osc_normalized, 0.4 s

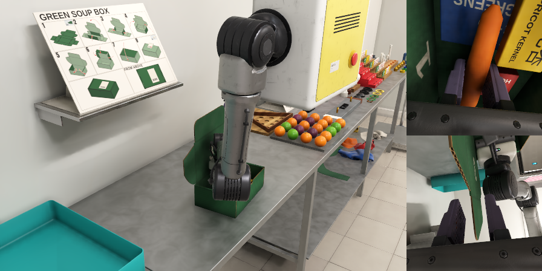R 381 -174 264, -13 75 -64, -99 -17 0, 30. L 296 -30 41, 0 0 -100, -98 -18 0, 27. Base. Camera -441 942 763, 60 -70 -39, -76 -65 0

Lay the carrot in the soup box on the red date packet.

[0.000, 0.000, 0.000, 0.000, 0.000, 0.000, 0.37, 0.000, 0.000, 0.000, 0.000, 0.000, 0.000, 0.20, 0.000, 0.000, 0.000]
